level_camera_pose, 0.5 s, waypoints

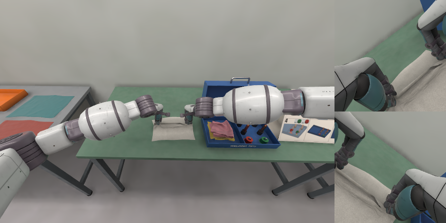R 132 597 525, 0 100 0, -10 0 99, 0, tips 20 57 152, 31 65 155, 6 58 153. L -55 594 530, 1 100 0, -15 0 -99, 0, tips 21 -47 154, 30 -62 155, 6 -60 154. Base. Head 0 44. Camera 646, 0 69 72, 100 0 0
R533649381500600500490500599000t500500500i500500500m500500500 L486649382501600500485500401000t500500500i500500500m500500500 B500500500 E500500

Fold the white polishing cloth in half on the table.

R533646381500600500490500599000t504520491i498484493m501495497 L486645382501600501485501401000t504473489i499518493m501507496
